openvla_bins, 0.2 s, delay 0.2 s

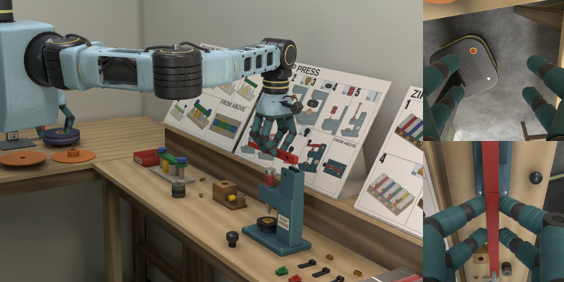R 142 17 1455, -2 96 27, -85 13 -52, 7, tips 18 -12 129, 19 11 129, -19 11 129, -19 -12 129. L -483 -30 1921, -1 96 28, 92 -10 37, 62, tips 19 39 131, 19 -39 131, -19 -39 131, -19 40 131. Base. Camera 1432, 1 -96 -27

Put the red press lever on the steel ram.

128 128 128 128 128 128 0 128 128 128 128 129 129 128 128 128 128 128 128 128 128 128 128 128 128 144 128 128 128 128 128 128 128 128 128 128 128 128 128 128 128
